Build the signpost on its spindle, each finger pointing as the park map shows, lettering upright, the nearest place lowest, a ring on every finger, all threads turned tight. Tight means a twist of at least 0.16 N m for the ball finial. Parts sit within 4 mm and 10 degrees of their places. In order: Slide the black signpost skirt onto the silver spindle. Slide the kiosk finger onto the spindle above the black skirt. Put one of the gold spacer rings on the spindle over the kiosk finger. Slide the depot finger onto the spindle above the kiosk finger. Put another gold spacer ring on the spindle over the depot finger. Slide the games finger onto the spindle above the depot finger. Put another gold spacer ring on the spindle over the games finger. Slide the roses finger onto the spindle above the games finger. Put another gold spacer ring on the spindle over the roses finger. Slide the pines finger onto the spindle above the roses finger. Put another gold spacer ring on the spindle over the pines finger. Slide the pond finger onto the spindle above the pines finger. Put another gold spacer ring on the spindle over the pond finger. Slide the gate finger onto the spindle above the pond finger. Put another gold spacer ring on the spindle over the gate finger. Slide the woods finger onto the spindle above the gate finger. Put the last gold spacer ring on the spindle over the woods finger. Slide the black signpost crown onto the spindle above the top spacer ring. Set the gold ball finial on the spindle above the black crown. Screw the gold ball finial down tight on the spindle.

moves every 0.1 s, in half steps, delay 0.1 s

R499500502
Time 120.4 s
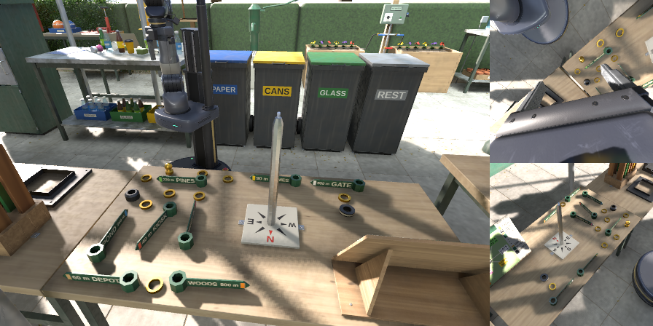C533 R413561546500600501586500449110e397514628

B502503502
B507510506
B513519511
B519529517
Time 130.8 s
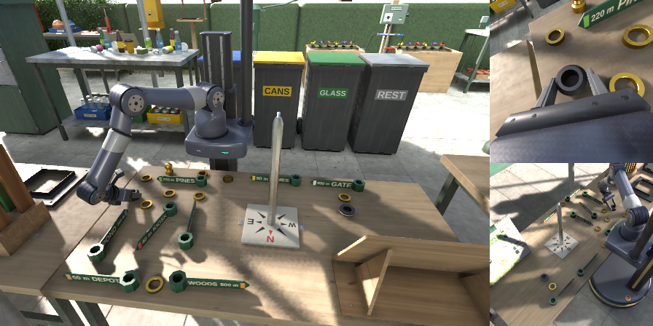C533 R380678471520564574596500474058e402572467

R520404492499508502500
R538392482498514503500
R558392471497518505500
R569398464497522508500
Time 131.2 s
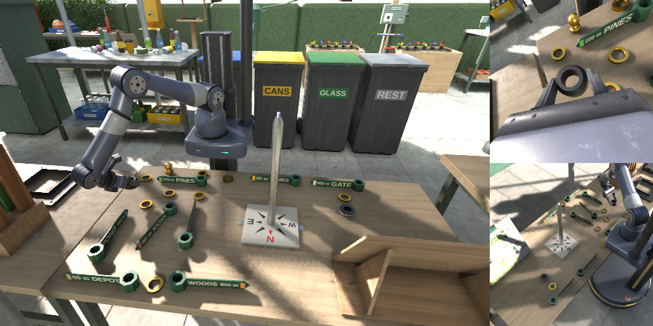C533 R386658468524565572594502467058e409554470

R579402461494526508500
R584410457493528510500
R588416455493530510500
R593418454493530507500
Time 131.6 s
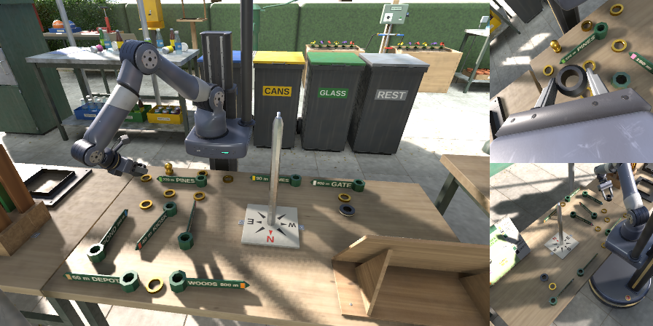C533 R403638459532571563586507449058e421537475

R593422454491530506500
R596422453491532506500
R598424454491532503500
R599426456493530500500
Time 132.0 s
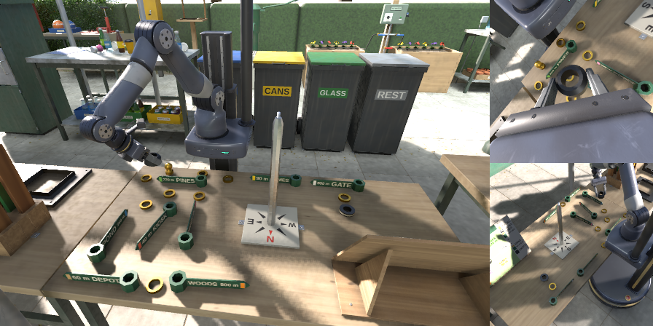C533 R424621449541576550572508431058e433525481

R601426457493530500500
R601426459492530497500
R602424462492530494500
R603424465494530494500
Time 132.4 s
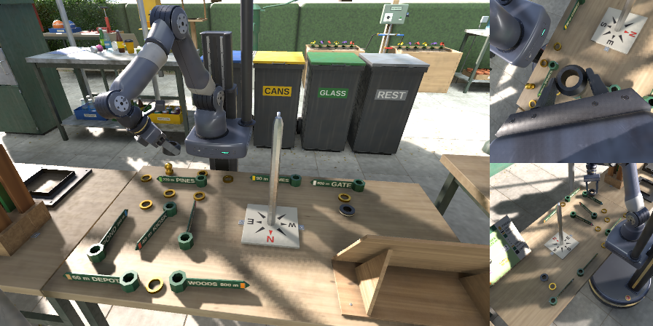C533 R446605440551578536555503416058e443517489

R603424468496528492500
R604424470495528489500
R606424474495528489500
R608424478498526489500
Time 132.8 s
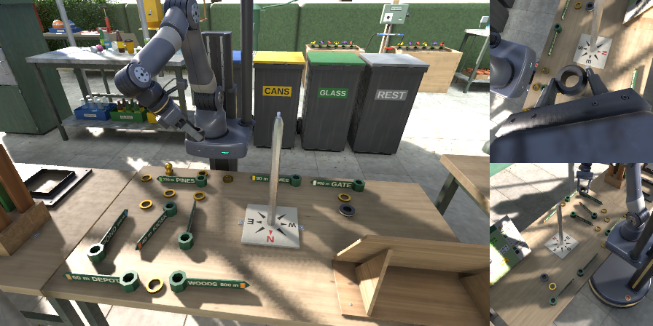C533 R468588433561577521536497407058e452511498

R609426481499524487500
R609430484500524486500
R613434486501524484500
R620444489503524485500
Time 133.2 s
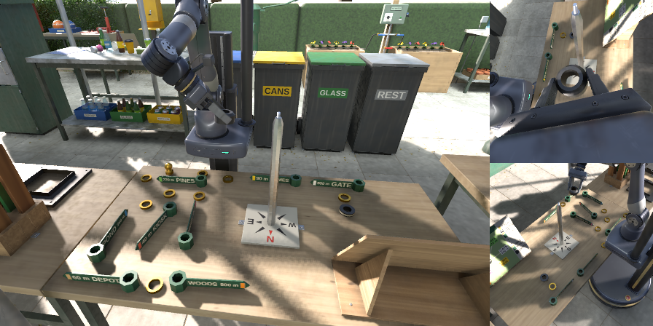C533 R492573429570571510519495402058e458508506

R622456490506522487500
R614474492507520490500
R595492494506516494500
R567500497504512498500
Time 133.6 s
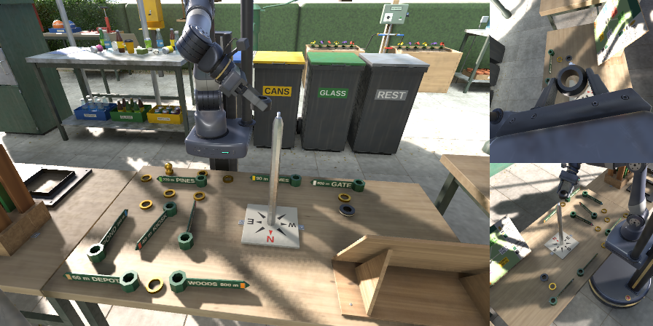C533 R518566428576565502503499400058e463507509

R541504496
R518502498501504498500
hold
hold
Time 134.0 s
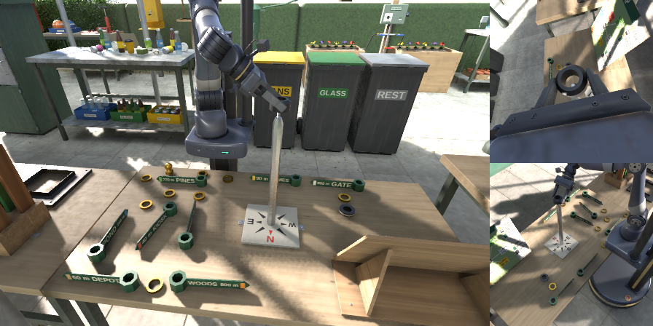C533 R526566427576565499499500400058e465507508

hold
hold
R496498502
R494500501
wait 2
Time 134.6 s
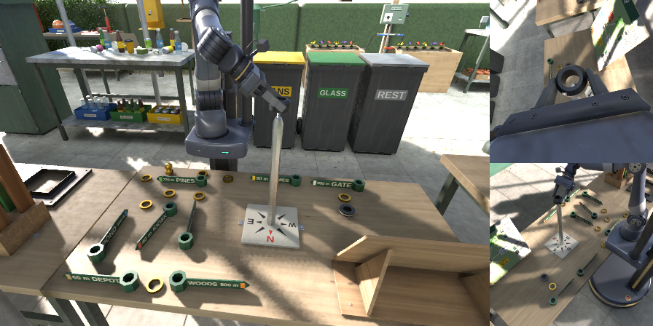C533 R525567427576565499499500400058e464507508

hold
R499512504
R498528506501498498500
R498542506
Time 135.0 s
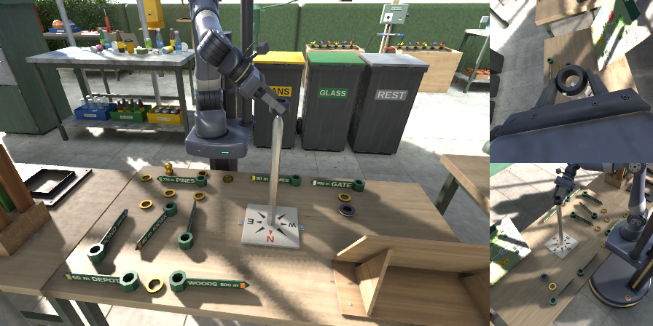C533 R525570428577564500499501400058e465508507

R498556503
R499574502
R497588501
R497604501
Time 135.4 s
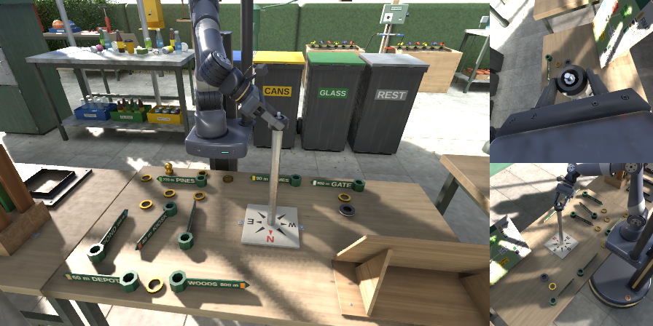C533 R525586428577564500499501400058e466509502

R499612502
R499616502
R499618502
R499616502
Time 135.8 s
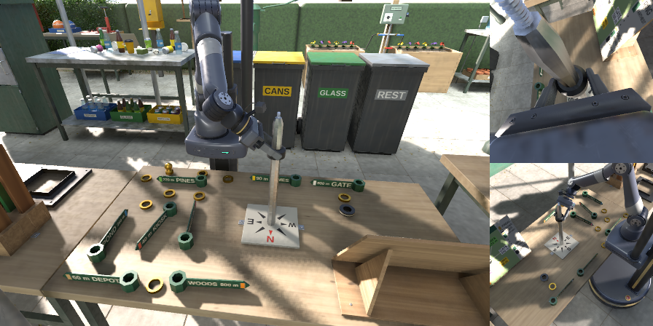C533 R525611428577564500499501400058e468516489

R499616502
R497616501
R496616502
R498616503
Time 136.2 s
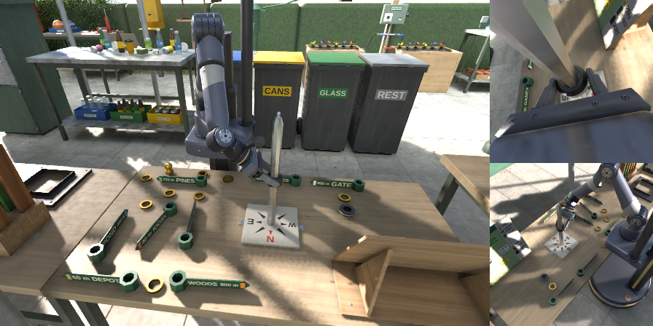C533 R525637428577564500499501400058e471528473

R499616502
R499616502
R499612502
R497600501
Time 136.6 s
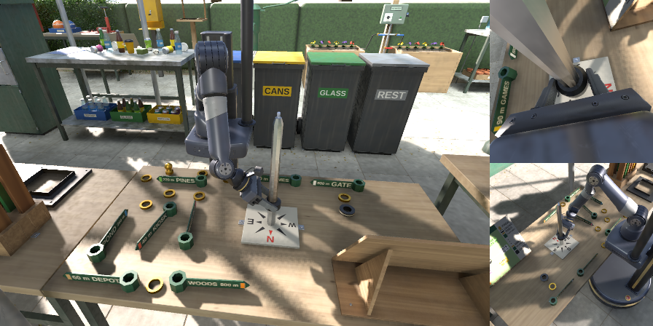C533 R525663429577564500500501400057e474546458

R496584502
R498556503
R499536502500500500515
R499514502
